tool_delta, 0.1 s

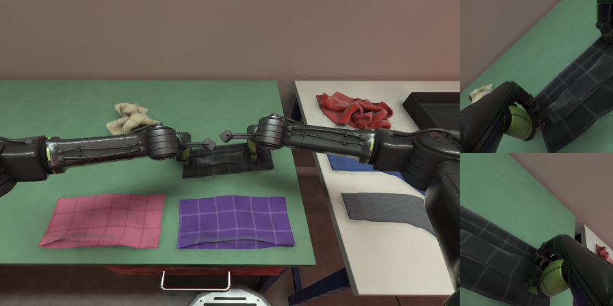R 72 561 447, -1 100 -1, -4 1 100, 29, tips 15 22 125, 21 67 125, 4 66 125, -13 66 122, -28 90 109. L -136 564 419, -1 100 -1, 1 -1 -100, 3, tips 16 -35 124, 21 -52 126, 4 -54 125, -13 -48 122, -28 -49 109. Base. Head 0 52. Camera 1403, 0 79 62, 100 0 0

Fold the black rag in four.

R500500500500500500492t500505500i500496500m500495500r500494500l500500500 L500500500500500500497t501487496i499508497m500503498r500501500l500500500 B500500500 E500500
